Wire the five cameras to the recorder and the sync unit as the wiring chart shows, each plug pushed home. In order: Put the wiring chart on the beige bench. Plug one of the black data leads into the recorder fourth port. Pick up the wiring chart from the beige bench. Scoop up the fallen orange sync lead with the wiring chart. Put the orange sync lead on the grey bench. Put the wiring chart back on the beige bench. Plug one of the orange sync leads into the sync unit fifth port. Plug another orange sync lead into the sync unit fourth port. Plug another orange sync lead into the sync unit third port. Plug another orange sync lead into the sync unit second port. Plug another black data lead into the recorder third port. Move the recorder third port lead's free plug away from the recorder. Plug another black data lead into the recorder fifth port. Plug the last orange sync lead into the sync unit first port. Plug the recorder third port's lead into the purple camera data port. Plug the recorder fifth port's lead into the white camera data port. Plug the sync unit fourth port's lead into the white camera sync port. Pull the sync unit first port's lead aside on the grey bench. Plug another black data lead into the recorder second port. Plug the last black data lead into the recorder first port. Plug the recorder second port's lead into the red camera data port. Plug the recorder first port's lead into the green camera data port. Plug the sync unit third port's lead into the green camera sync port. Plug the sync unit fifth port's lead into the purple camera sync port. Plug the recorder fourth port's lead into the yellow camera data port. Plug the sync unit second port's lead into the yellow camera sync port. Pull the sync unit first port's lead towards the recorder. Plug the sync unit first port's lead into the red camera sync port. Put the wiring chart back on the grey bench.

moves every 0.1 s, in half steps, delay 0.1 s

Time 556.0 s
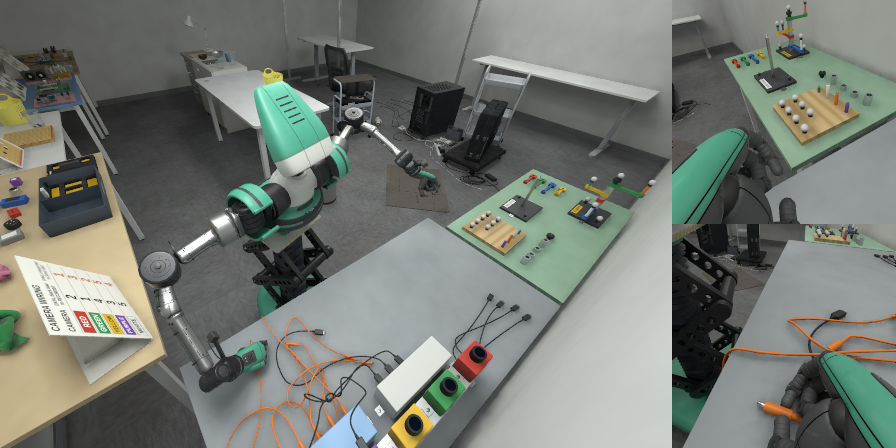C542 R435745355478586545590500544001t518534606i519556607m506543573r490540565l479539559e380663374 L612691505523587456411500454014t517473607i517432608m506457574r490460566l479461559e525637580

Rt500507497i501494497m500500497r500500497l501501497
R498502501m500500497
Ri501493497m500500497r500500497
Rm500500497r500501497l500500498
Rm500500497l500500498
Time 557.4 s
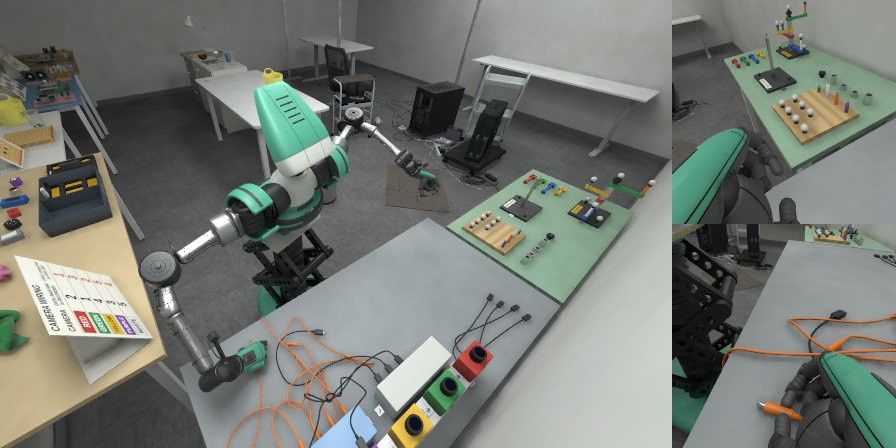C542 R435745355478587545590499544000t518535606i519555608m507545563r490543556l478542551e380663375 L612691505523587456411500454014t517473607i517432608m506457574r490460566l479461559e525637580

R500488500t501509496i502491495
R500478500t501508496i502492495
R500472500t500505498i500495497
R500462500t500504498
R500454500
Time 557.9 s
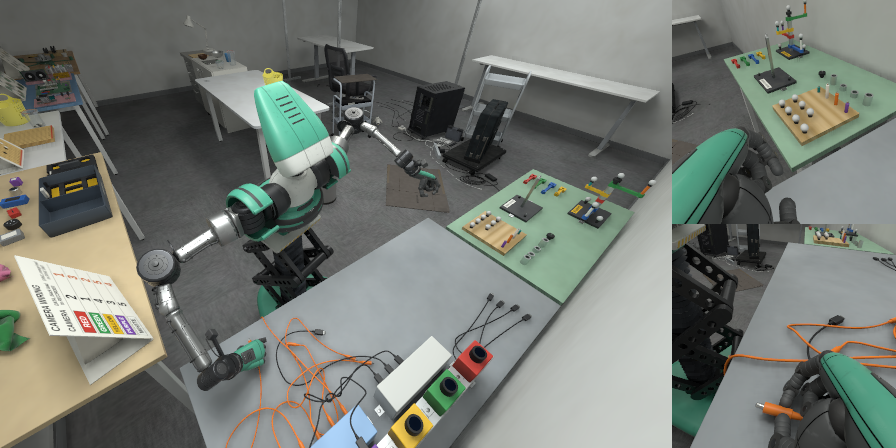C542 R435741355478587545590500544000t517535606i520555608m507545563r490543556l478542551e379663376 L612691504523587456411500454014t517473607i517432608m506457574r490460566l479461559e525637580

R500442500
R500434500
R500434500
R500444500t501506498i501494497
R500466500t501507497i501493496
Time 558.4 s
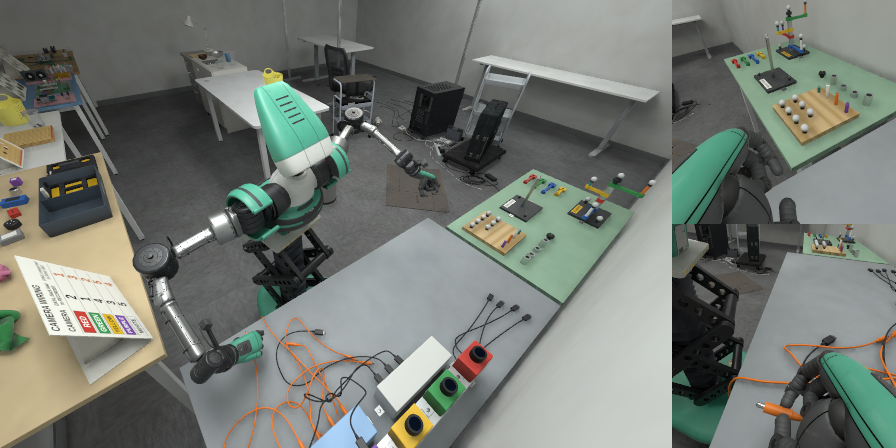C542 R435726355478587545590500544000t517535606i519555608m507545563r490543556l478542551e375663380 L612691505523587456411500454014t517473607i517432608m506457574r490460566l479461559e525637580

hold
R500498500t501508496i502492495
Rt501505498i501495497
hold
B501497505
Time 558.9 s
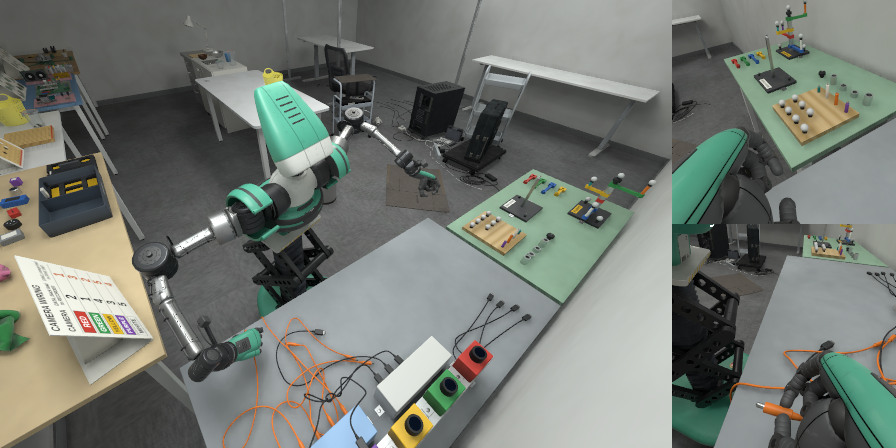C542 R435723355478586545590500544000t517535606i519555608m507545563r490543556l478542551e374663381 L612691504523587456411500454014t517473607i517432608m506457574r490460566l479461559e525637580

B505490518
B512479536
B518470553
B521465562
B521465564
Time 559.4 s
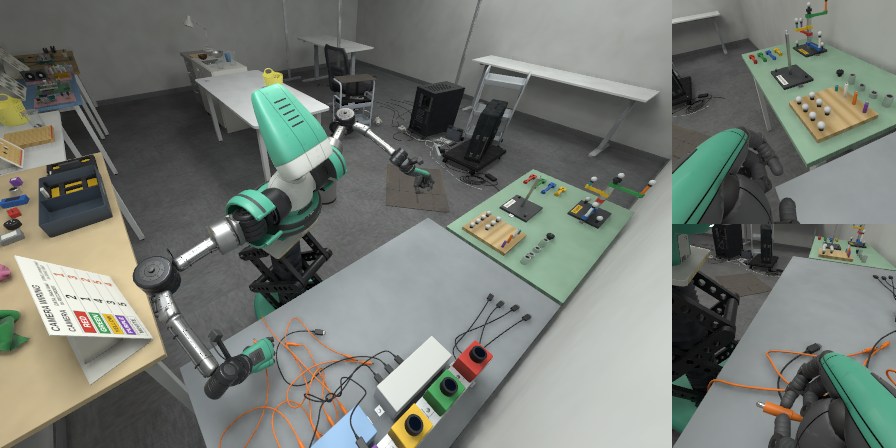C542 R447723344473587542584500554000t518535606i519555608m507545563r490543556l478542551e382663367 L607691512528587458417500445014t517473607i517432608m506457574r490460566l479461559e515637578

R501498502 B519468558
B514475545
B508485526
hold
hold
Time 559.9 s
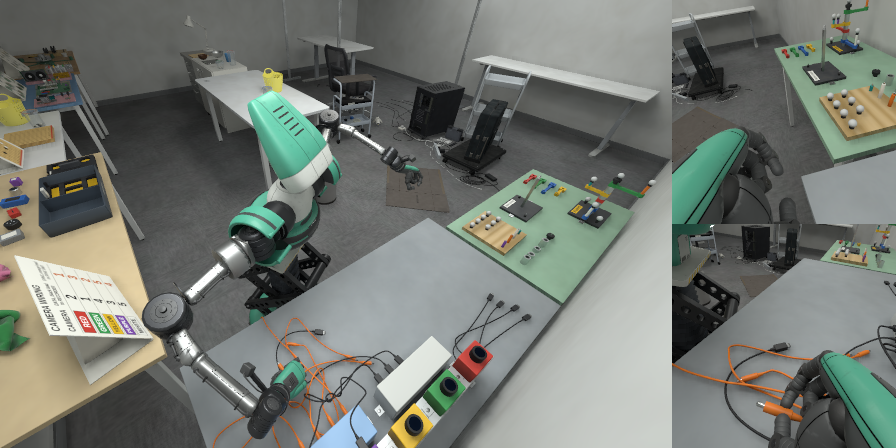C542 R467723330467586538575499566000t518535606i519555608m507545563r490543556l478542551e401663340 L599690520534587463426500433014t517473607i517432608m506457574r490460566l479461559e496637571

hold
hold
hold
R501490487500510500500
R500480480498522501500
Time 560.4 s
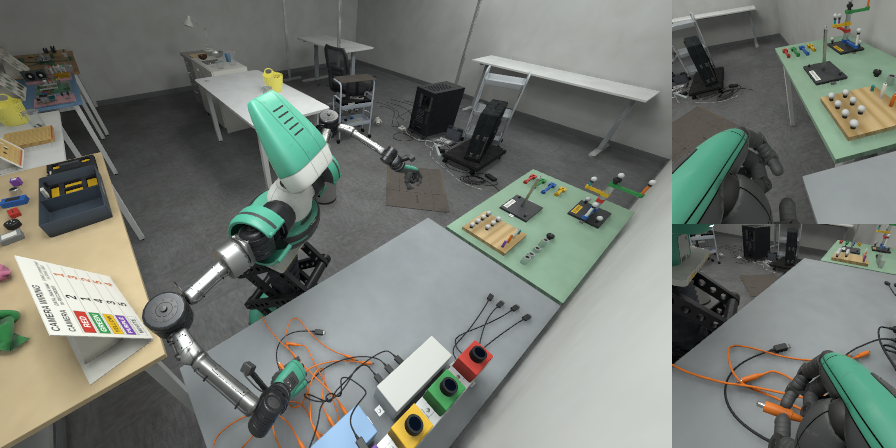C542 R467723330467586538575500566000t518535606i519555608m507545563r490543556l478542551e401663340 L599691520534587463426500433014t517473607i517432608m506457574r490460566l479461559e496637571

R501476476496532502500
R500480478496538502500
R500484478496540502500
R498484479499540503500
R499484481499538503500
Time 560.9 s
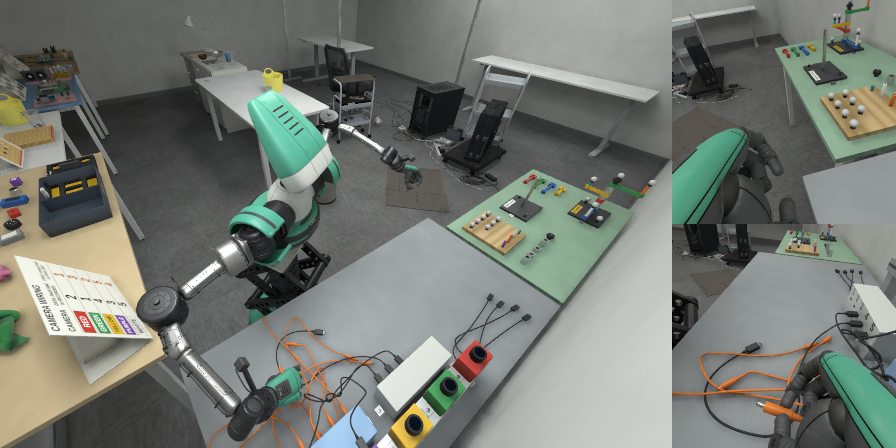C542 R467718325479587544591502540000t518535606i519555608m507545563r490543556l478542551e396663344 L599691521534587463426500433014t517473607i517432608m506457574r490460566l479461559e496637571

R499482481497540503500
R499484481497540503500e471506530
R498484479497540503500e475510528
R498484479499540503500e475502528
R498484479499540503500e477500527
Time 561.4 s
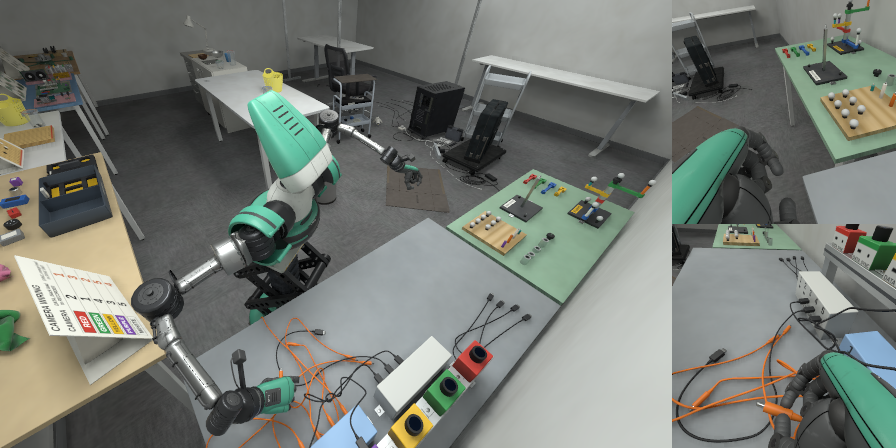C542 R467714320492587548600505507000t518535606i519555608m507545563r490543556l478542551e389664350 L599691521534587463426500433014t517473607i517432608m506457574r490460566l479461559e496637571

R496484480497540503500
R496486480497538503500
R498484479499538503500
R498486479499540503500
R498486479499540503500
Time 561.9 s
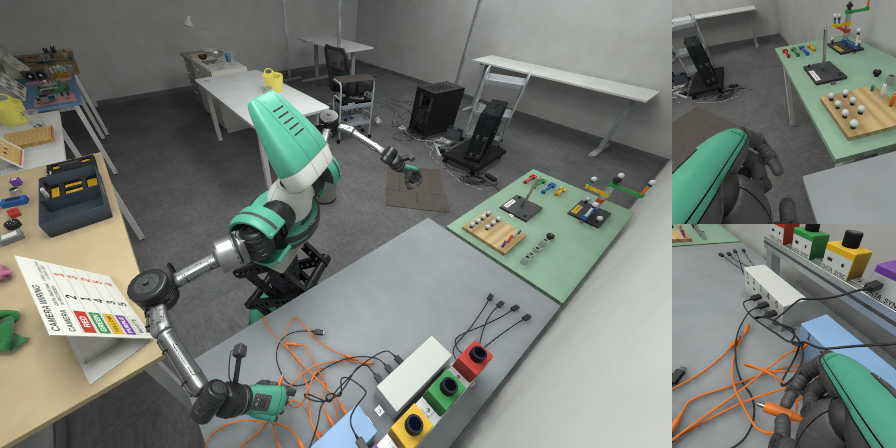C542 R467710314507588547596507473000t518535606i519555608m507545563r490543556l478542551e384663356 L599691521534587463426500433014t517473607i517432608m506457574r490460566l479461559e496637571

R498486479500540504500
R498486479500540504500
R497486477500540504500
R498486479499540503500
R497486477499540503500
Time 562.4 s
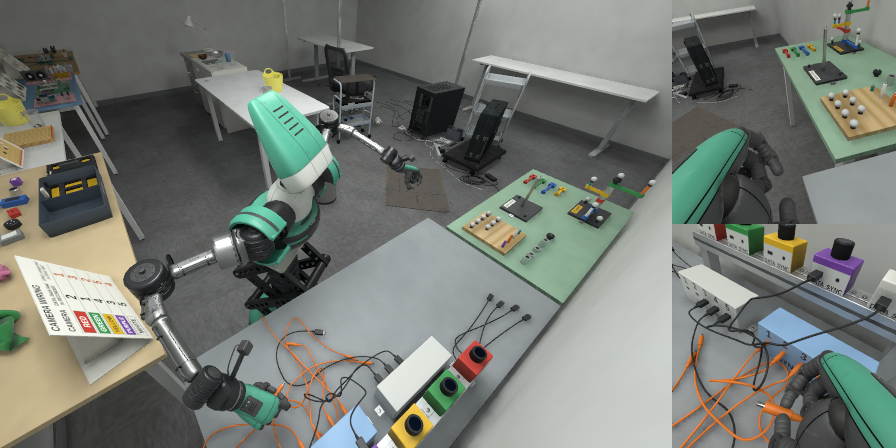C542 R467707309519588543581510442000t518535606i519555608m507545563r490543556l478542551e380659362 L599691521534587463426500433014t517473607i517432608m506457574r490460566l479461559e496637571

R498488479501540502500e493484514
R498488479502540504500e494482511
R498488479502540504500
R500488478502540504500
R500490478502540504500
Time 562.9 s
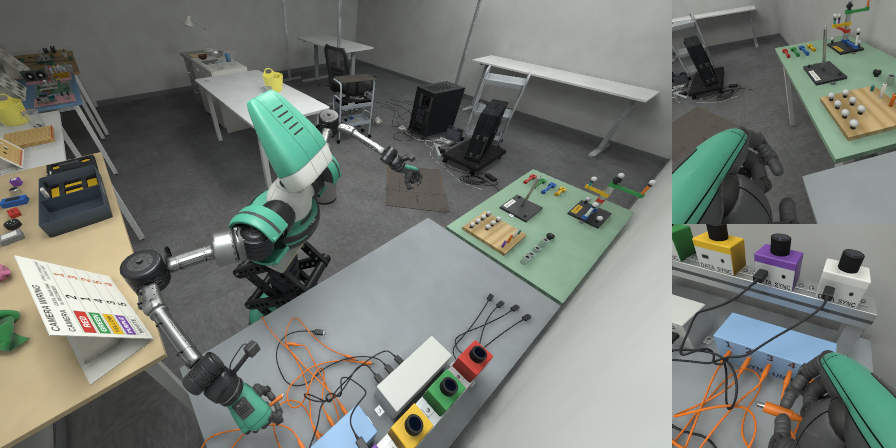C542 R467704303531589535556513418000t518535606i519555608m507545563r490543556l478542551e378654366 L599691520534587463426500433014t517473607i517432608m506457574r490460566l479461559e496637571

R500490478502540504500
R499490477501540502500
R501488478501540502500
R501490478502540504500
R501490478503540503500
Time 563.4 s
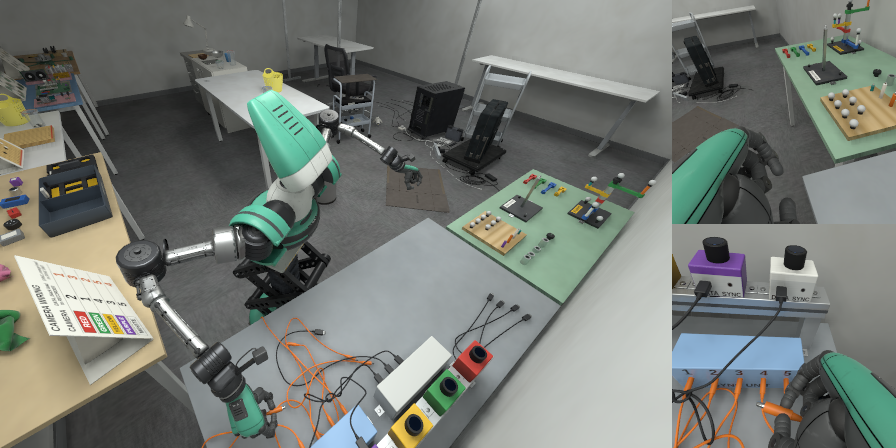C542 R467701297539589524524515404000t518535606i519555608m507545563r490543556l478542551e379646366 L599691521534587463426500433014t517473607i517432608m506457574r490460566l479461559e496637571

R501492478503540501500
R503492477503540501500
R503492477503540501500
R503492477503542503500
R503494477503542503500e518498475
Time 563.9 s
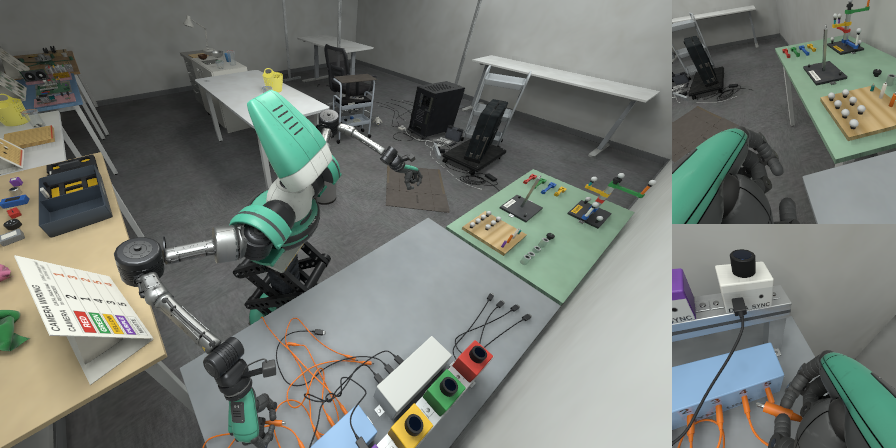C542 R468699291544589512491518402000t518535606i519555608m507545563r490543556l478542551e382640363 L599691521534587463426500433014t517473607i517432608m506457574r490460566l479461559e496637571

R505494476503540501500
R507494475503540501500
R507494475503540501500
R508496477503540501500
R508496477502540499500
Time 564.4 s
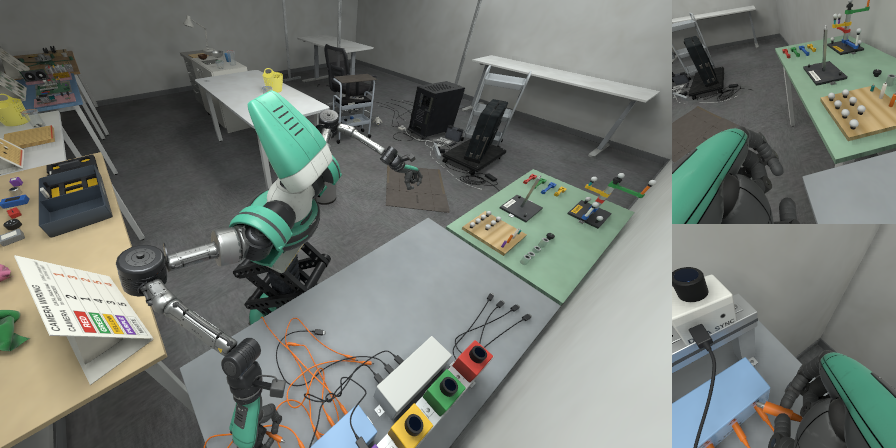C542 R470698285545589499457521412000t518535606i519555608m507545563r490543556l478542551e387639356 L599690521534587463426500433014t517473607i517432608m506457574r490460566l479461559e496637571

R508498477503540501500
R510498476504540500500
R511498476504540500500t500505498i501494496
R511498476502540499500
R514500472502540499500i501494497
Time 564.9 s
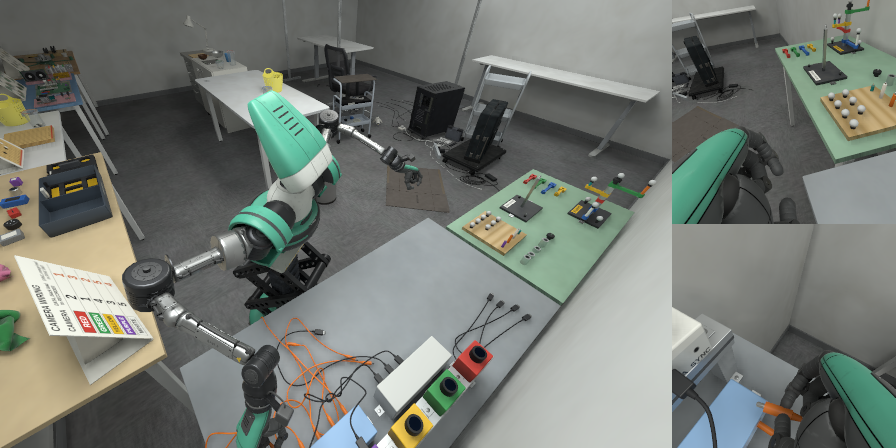C542 R472697278543589486430523432000t517535606i519555608m507545563r490543556l478542551e395641347 L599691521534587463426500433014t517473607i517432608m506457574r490460566l479461559e496637571

R516500467502538499500
R520502461502524499500
R522504460
R516504471
hold
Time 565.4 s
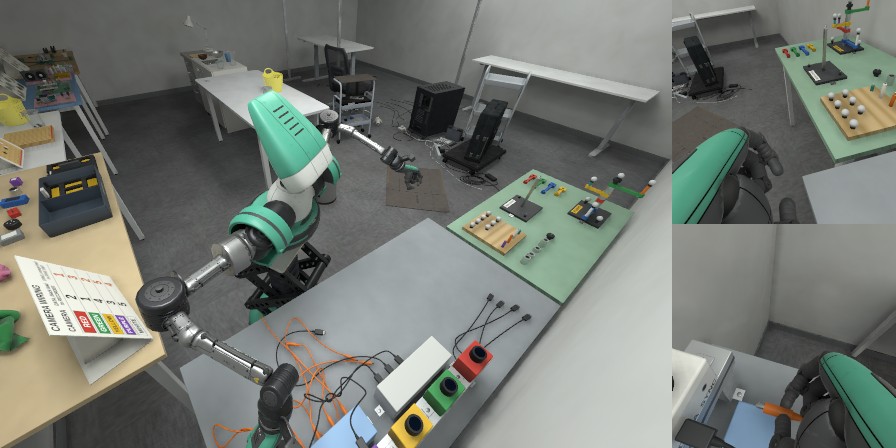C542 R477698269540589479418525449000t517535606i519555608m507545563r490543556l478542551e405646338 L599691520534587463426500433014t517473607i517432608m506457574r490460566l479461559e496637571

hold
hold
hold
hold
R502498499
R502498499
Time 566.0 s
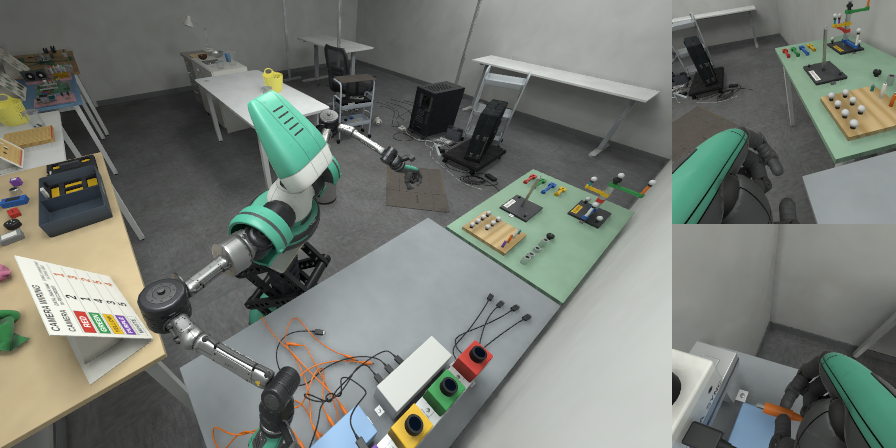C542 R477698268540589479418525449000t517535606i519555608m507545563r490543556l478542551e406647337 L599691520534587463426500433014t517473607i517432608m506457574r490460566l479461559e496637571

hold
hold
R512498486506502493500
R524496470509506485500t501507497i502492495
R529494462512506482500
R526494465510506483500t502509496i502491494
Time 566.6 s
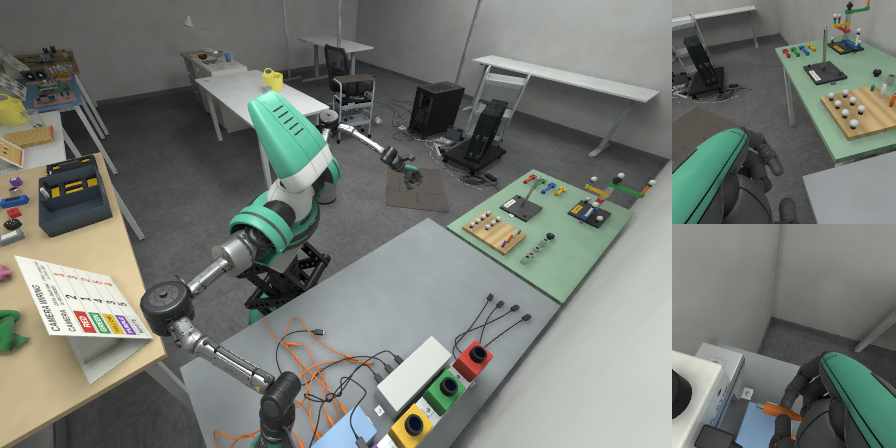C542 R479697266544588481418530451000t517535606i519555608m507545563r490543556l478542551e409649335 L599691521534587463426500433014t517473607i517432608m506457574r490460566l479461559e496637571

R521496474t501511495i501489493
R515498483t502512494i502488492
R507498491t501508497i500492495
hold
hold
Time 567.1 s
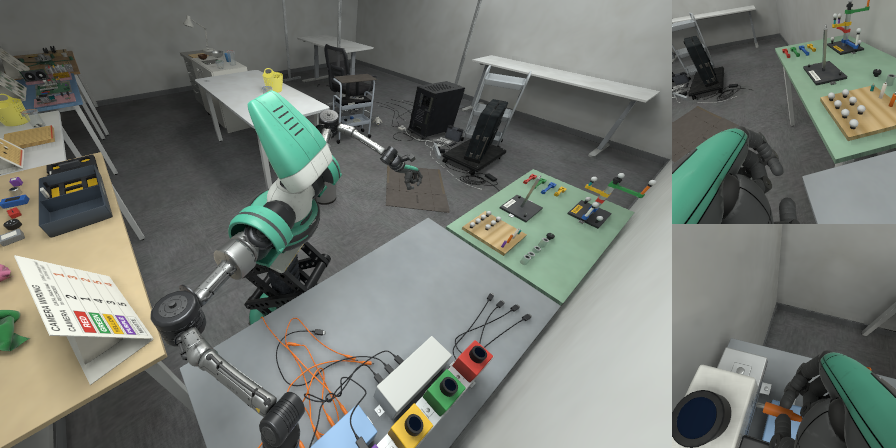C542 R484697260550585484420539455000t517535606i519555608m507545563r490543556l478542551e414652332 L599691520534587463426500433014t517473607i517432608m506457574r490460566l479461559e496637571

R500500500
hold
hold
hold
R500502500
R501502497
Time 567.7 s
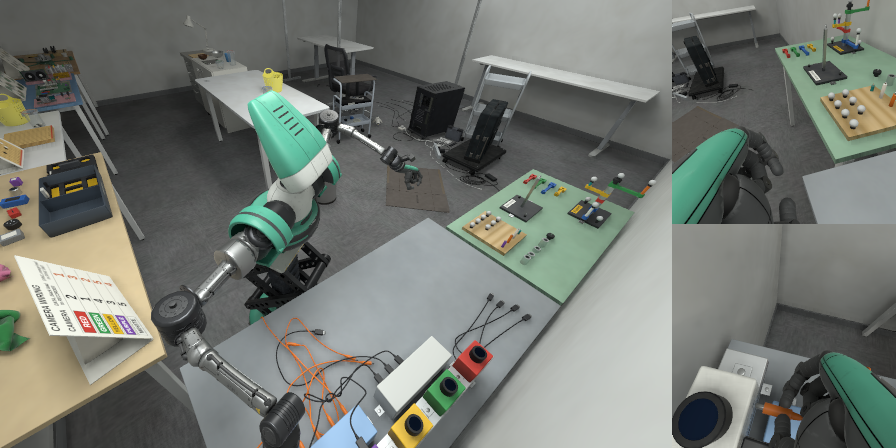C542 R484697260550585483419538455000t517535607i520555608m507545563r490543556l478542551e414652332 L599691521534587463426500433014t517473607i517432608m506457574r490460566l479461559e496637571

hold
R503500497
R505498496
R505498496
R504498494t502508496
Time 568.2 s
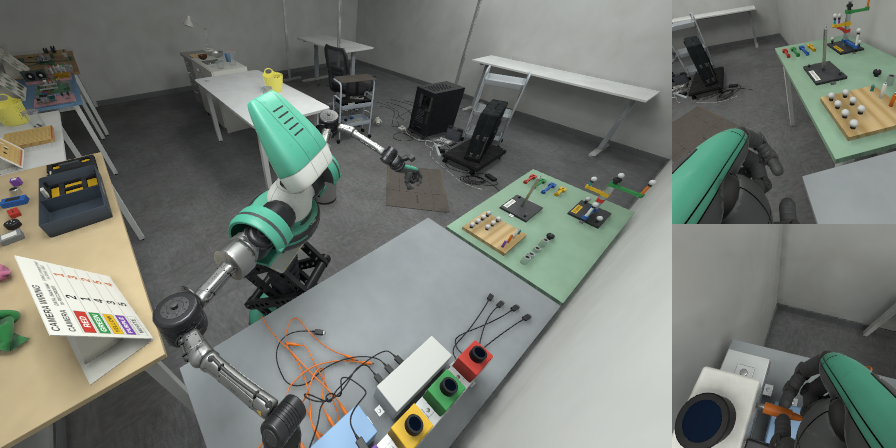C542 R485697259550585484419538455000t517535607i520555608m507545563r490543556l478542551e415653332 L599691521534587463426500433014t517473607i517432608m506457574r490460566l479461559e496637571

Rt503509495i501490494
R503500497t503511494i501489493
Rt503513494i500487492
Rt503514492i499486490
Rt504516491i502485489
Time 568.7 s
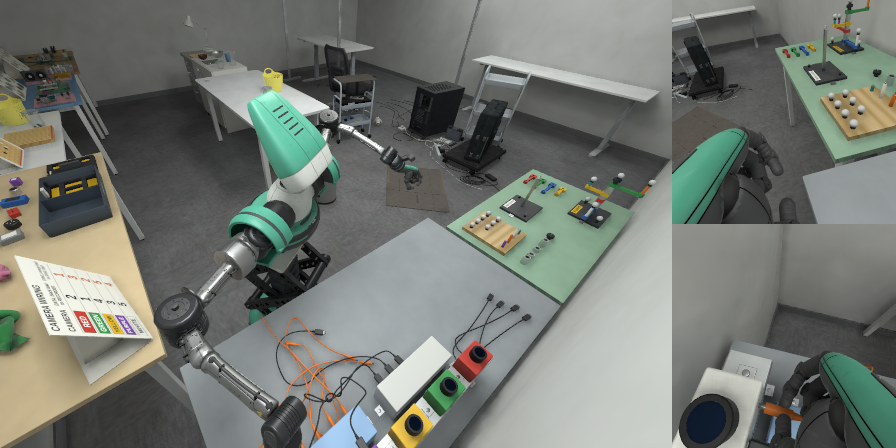C542 R485697258550585483419538455000t517535607i520555608m507545563r490543556l478542551e416653332 L599690521534587463426500433014t517473607i517432608m506457574r490460566l479461559e496637571

Rt505518489i503483487
Rt505521487i504480485
R500502496t505522486i505480484
R501502493
R505502491
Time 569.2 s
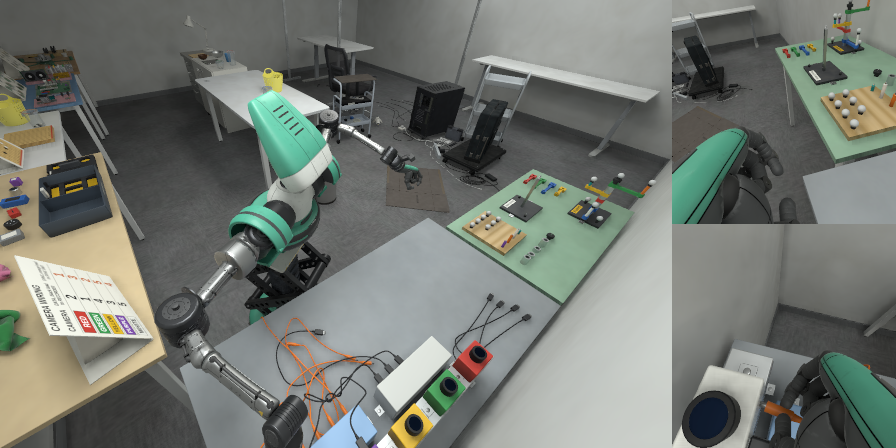C542 R486697259550585484420538455000t517535606i519555608m507545563r490543556l478542551e416653331 L599691521534587463426500433014t517473607i517432608m506457574r490460566l479461559e496637571

R506500489
R510502487
R511500485
R513500484
R513500484
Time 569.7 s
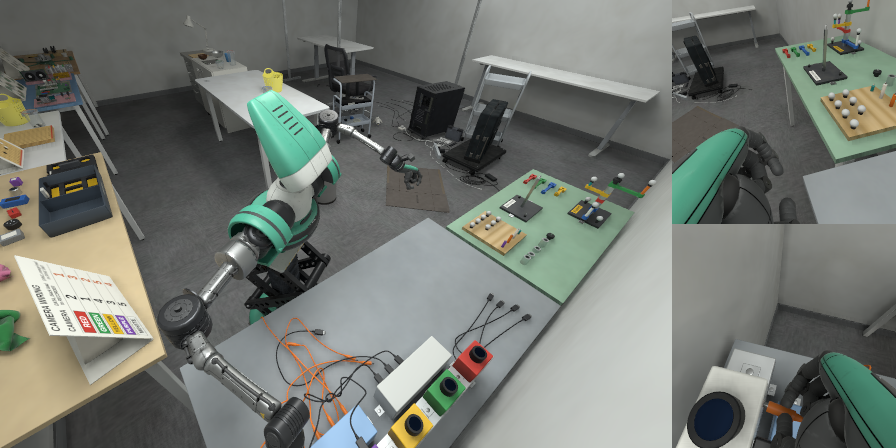C542 R486697258550585484419538455000t516536606i519555608m507545563r490543556l478542551e418654331 L599690521534587463426500433014t517473607i517432608m506457574r490460566l479461559e496637571

R515502485t505521487i505480485
R513502486
hold
hold
hold
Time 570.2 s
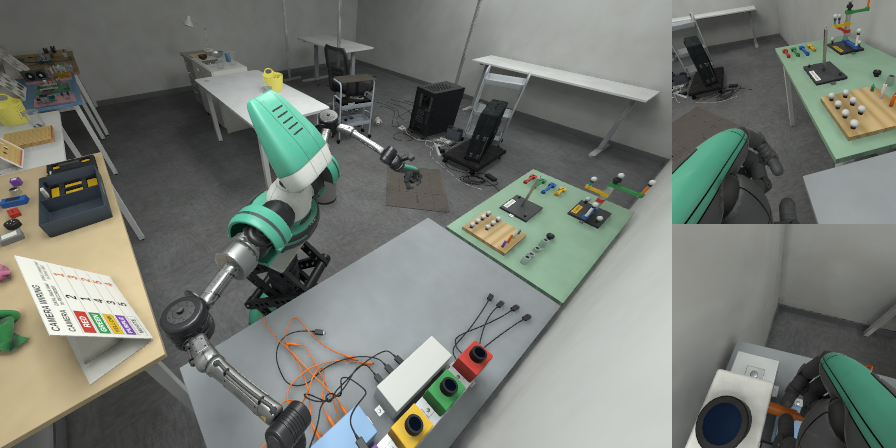C542 R487697256550585483419538455000t514536605i519555608m507545563r490543556l478542551e419655330 L599690521534587463426500433014t517473607i517432608m506457574r490460566l479461559e496637571

R510502493t505516491i504484489
R508502494t501506497i501494497
R507502497t500499500i500500501
R504502500t500498500i500501500
R503500503t501497500i500501500
R500496506t501497501i500501499
R494486516t500494501i499506499m500499502r500499501l500499501
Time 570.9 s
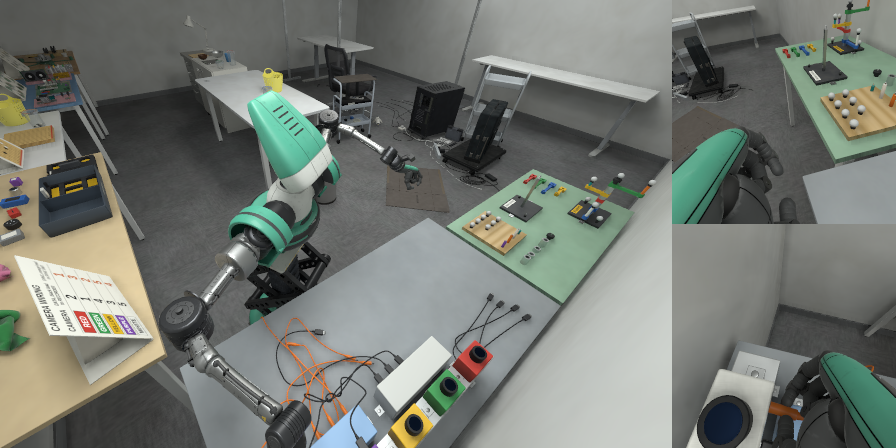C542 R487697256550585483419538455002t514534605i518558609m507545563r490543556l478542551e419655330 L599691520534587463426500433014t517473607i517432608m506457574r490460566l479461559e496637571

R485476526t501495501i499508499m500499505r500499502l500500503
R471470538t502497500i499507498m500499506r500498506l500499504
R461472551501500502500i500503499m500500506r500499504l501498506
R448478567497498508500t502501500i500499500m500500506r500498506
R440482579493498514500m500499505r500499505l501500502e429464547
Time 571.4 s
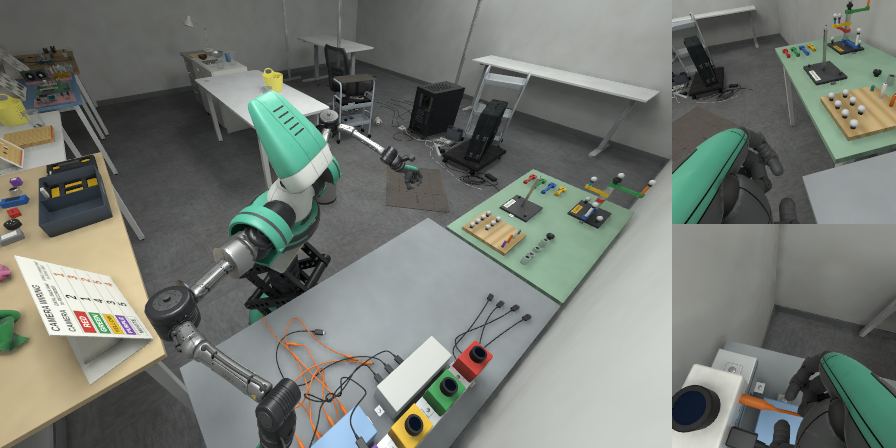C542 R481691265549585483419538455011t516529606i517566607m507544569r490541561l478540556e411650334 L599691521534587463426500433014t517473607i517432608m506457574r490460566l479461559e496637571

R434486586492498516500l500500502
R433488589492498516500
R434492591491496519500m500500501r500500501
R435494588489496520500
R443498581491498519500l501499501
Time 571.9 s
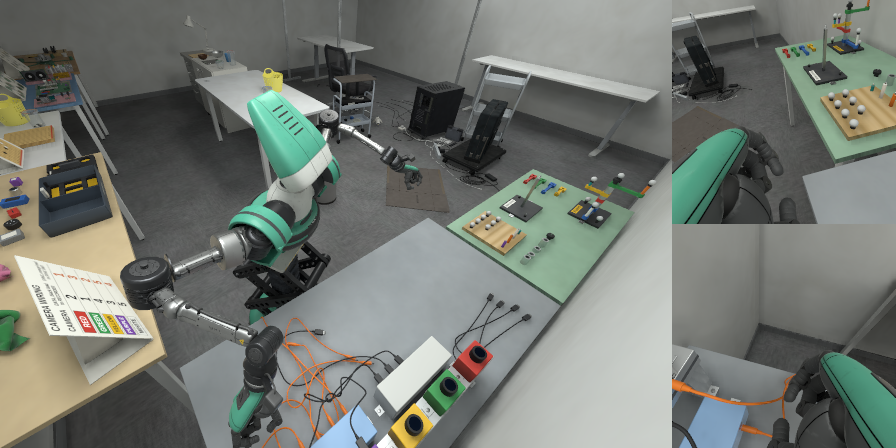C542 R465688287537590476416521450008t517530606i518564607m507543574r490540566l478540559e394640348 L599691521534587463426500433014t517473607i517432608m506457574r490460566l479461559e496637571

R452500566492498516500
R471500540494498511500
hold
hold
hold
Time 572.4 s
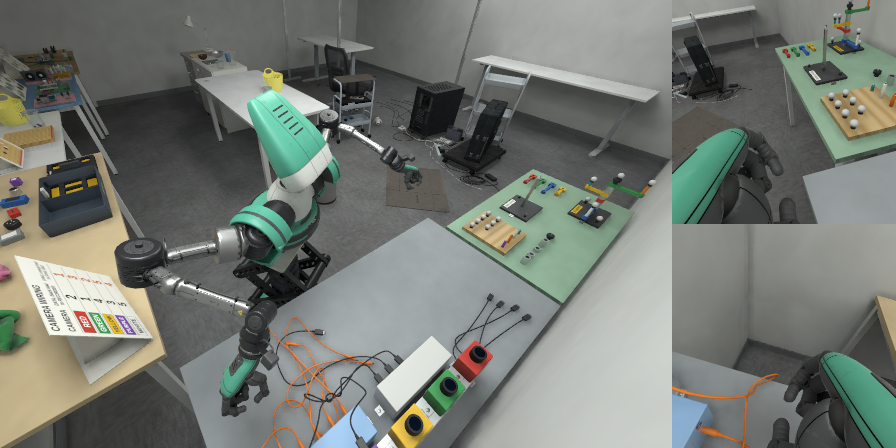C542 R456688298529591471415510448008t517530606i518564607m507543574r490540566l479539560e387635359 L599691521534587463426500433014t517473607i517432608m506457574r490460566l479461559e496637571

hold
hold
B498505501
B495512501
B491522501
B488530500
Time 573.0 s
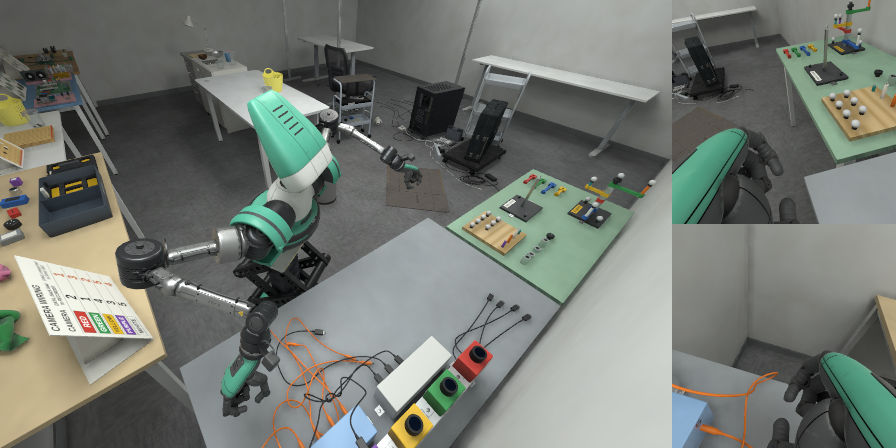C542 R457689299529591472415510448008t517530606i518564607m507543574r490540566l479539560e387635360 L599690522534587464426501433014t517473607i517432608m506457574r490460566l479461559e496637573

B485537501
B483542501
B482546501
B482547501
B482546501
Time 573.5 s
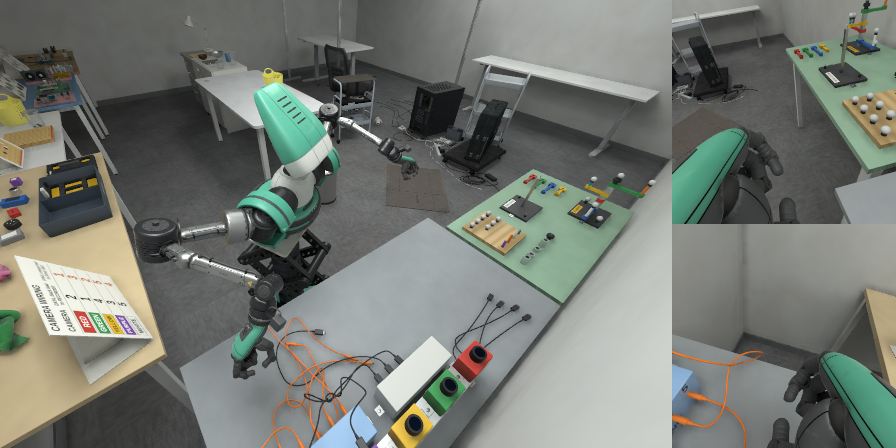C542 R457689320529591471415510448008t517530606i518564607m507543574r490540566l479539560e387635380 L599690543534587463426500433014t517473607i517432608m506457574r490460566l479461559e496637593

B482543501
B484538500
B487531501
B491524501
B495515500
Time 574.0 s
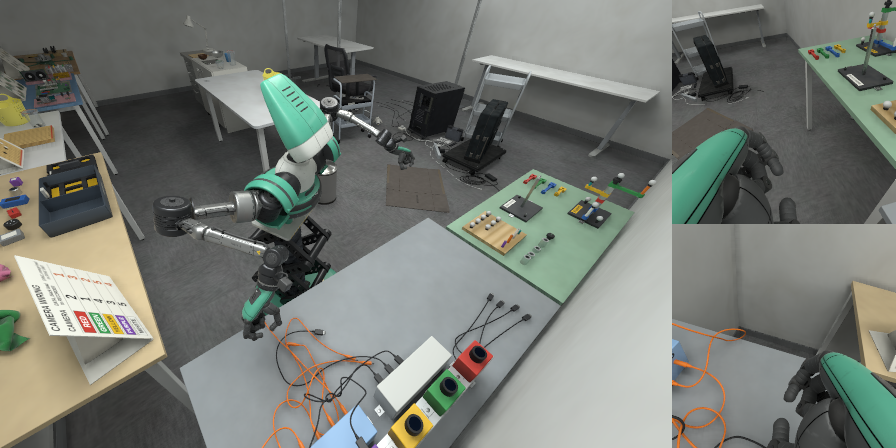C542 R458688342529591471416510447008t517530606i518564607m507543574r490540566l479539560e388635402 L599691566534587463426500433014t517473607i517432608m506457574r490460566l479461559e496637615

hold
hold
hold
hold
hold
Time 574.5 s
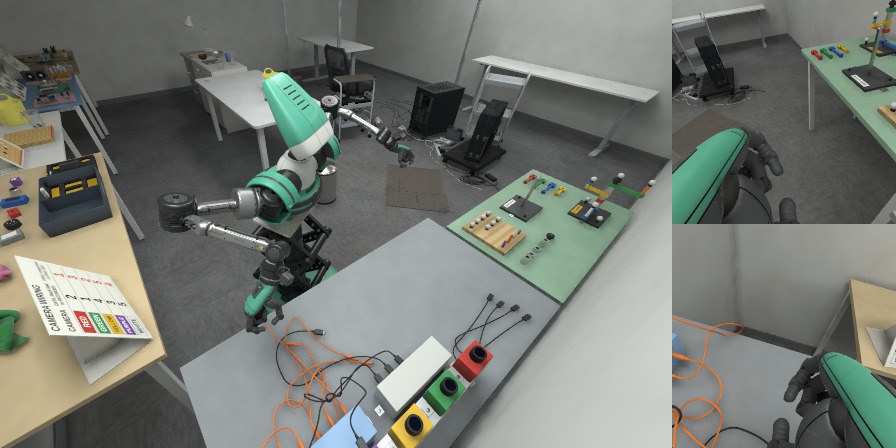C542 R458689345529591471416510447008t517530606i518564607m507543574r490540566l479539560e388635406 L600690569534587463426500433014t517473607i517432608m506457574r490460566l479461559e496637619

hold
hold
hold
hold
hold
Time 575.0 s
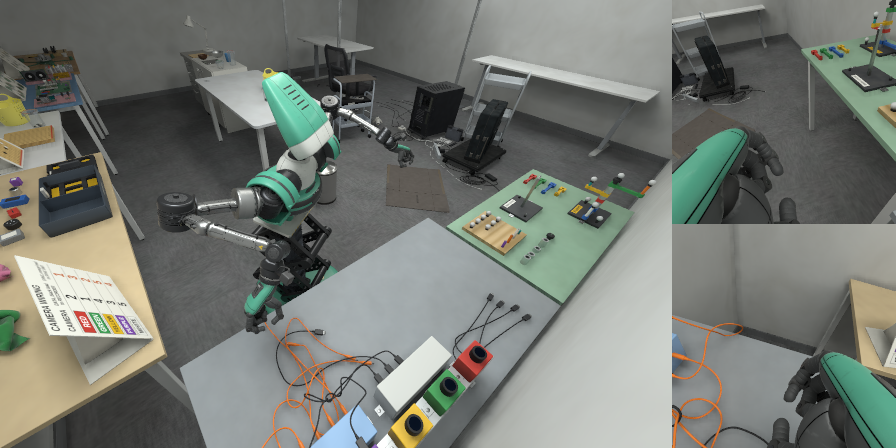C542 R458688345529591471416510447008t517530606i518564607m507543574r490540566l479539560e388635406 L600691569534587463426500433014t517473607i517432608m506457574r490460566l479461559e496637619

R517504499498482501500i500499500
R533510497496464500500
R541520494496450500500
R541528494496448500500
R543536493495446498500
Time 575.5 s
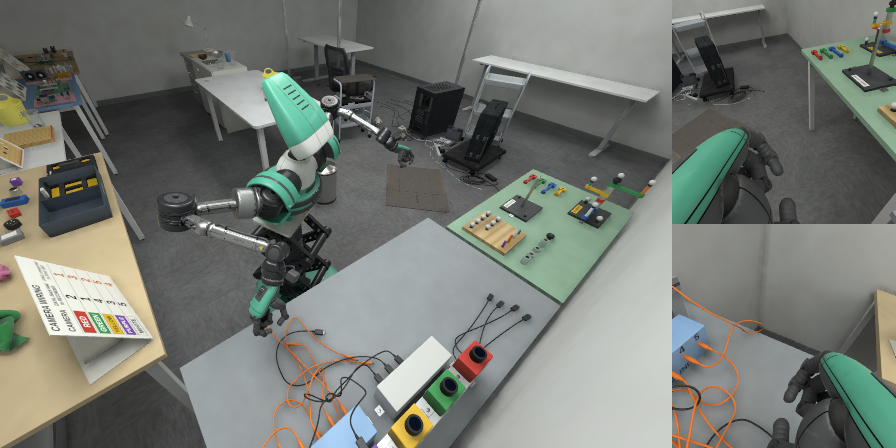C542 R464690345534591476428509431008t517530606i518564608m507543574r490540566l479539560e387636406 L600691569534587463426500432014t517473607i517432608m506457574r490460566l479461559e496637619

R545542494494444496500
R545550494494444496500
R543554495495446498500
R543560495494446496500
R544564492494446496500
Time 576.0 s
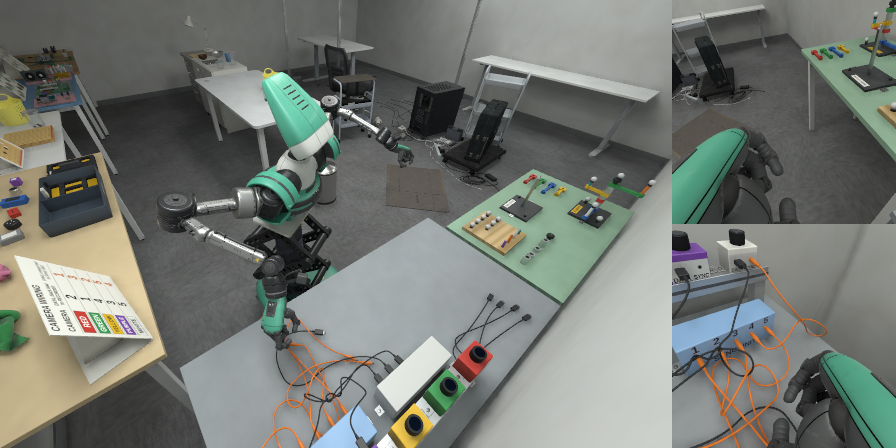C542 R475702344543590490467506406008t517530606i518564608m507543574r490540566l479539560e387637407 L600691569534587463426500433014t517473607i517432608m506457574r490460566l479461559e496637619

R544568492496446495500
R542568491496446495500
R538570493498446494500
R536568494498446494500
R530562494498452494500
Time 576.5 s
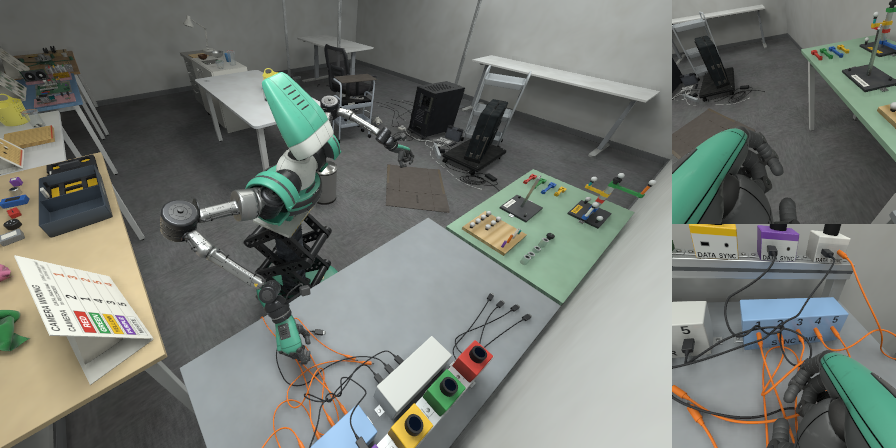C542 R486718343547588508513503401008t517530606i518564608m507543574r490540566l479539560e392639399 L600691569534587463426500433014t517473607i517432608m506457574r490460566l479461559e496637619

R524554496498458494500
R520548496498466496500e555488460
R517546495498478496500e540510466
R516540496e517530478
R508524499e502526490
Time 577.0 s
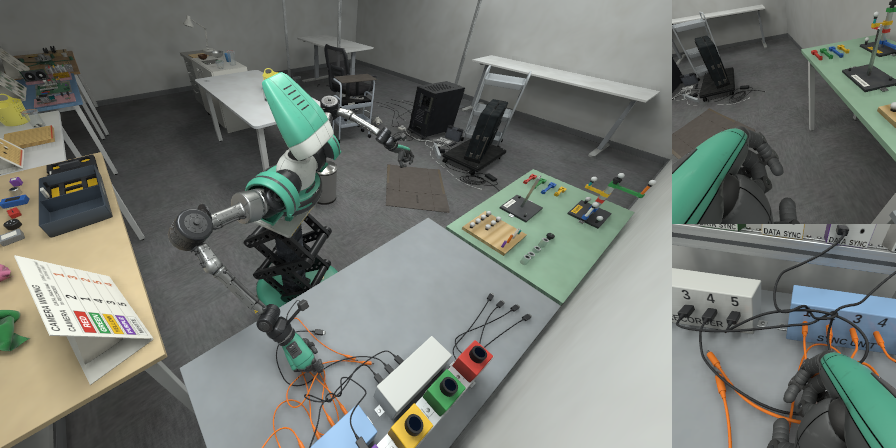C542 R492732342544587523545500411008t517530606i518564608m507543574r490540566l479539560e404638389 L600691569534587463426500432014t517473607i517432608m506457574r490460566l479461559e496637619

R502508499498500501500e499512498
Re498502501
R499498498500500500500e500500500
hold
hold
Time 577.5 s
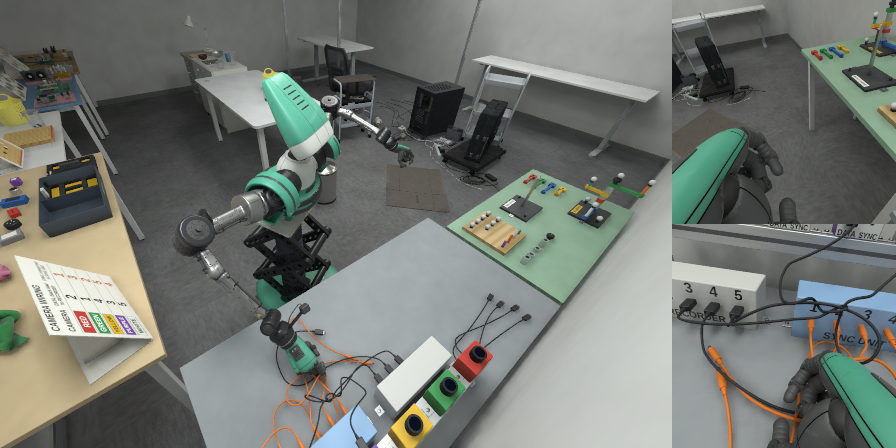C542 R494735342544587523546500411008t517530606i518564608m507543574r490540566l479539560e405642388 L600690569534587463426500432014t517473607i517432608m506457574r490460566l479461559e496637619

hold
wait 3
R497500499
hold
hold
hold
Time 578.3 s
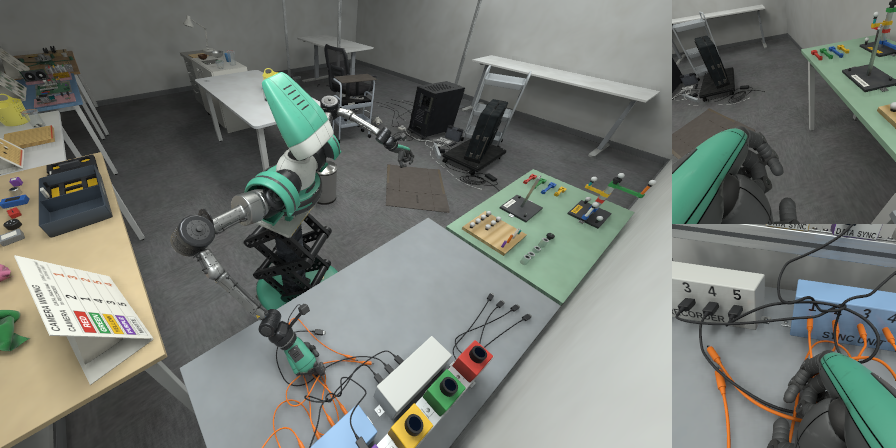C542 R493735342545587523546500411008t517530606i518564608m507543574r490540566l479539560e405641388 L600691569534587463426500432014t517473607i517432608m506457574r490460566l479461559e496637619

R502510499
R504522500
R508530499
R508530499
R507528497
R506524500
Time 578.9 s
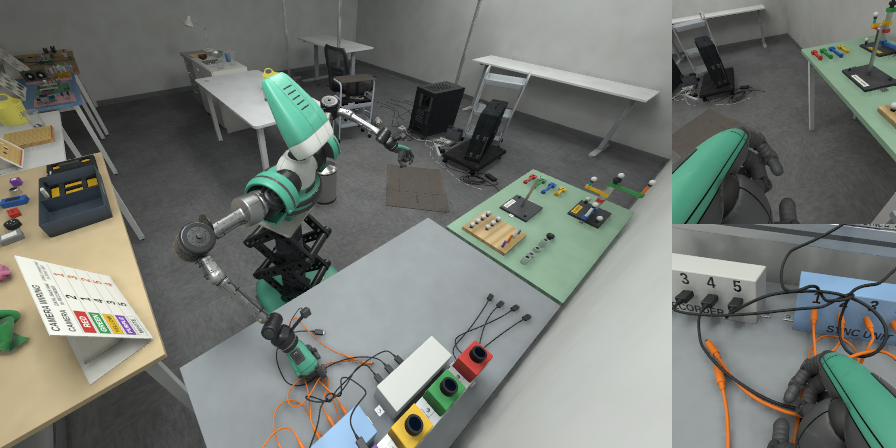C542 R494740342545587523546500411008t517530606i518564608m507543574r490540566l479539560e404647386 L600691569534587463426500433014t517473607i517432608m506457574r490460566l479461559e496637619

hold
hold
hold
R500502500
hold
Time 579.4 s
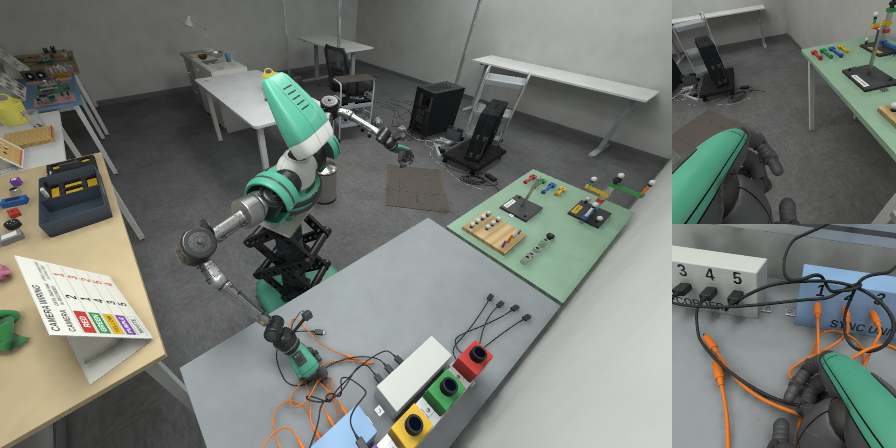C542 R495743341545587523546500411008t517530606i518564608m507543574r490540566l479539560e405651386 L600691569534587463426500432014t517473607i517432608m506457574r490460566l479461559e496637619

hold
Rt500505500i500495500
R500500500
hold
Ri500495500
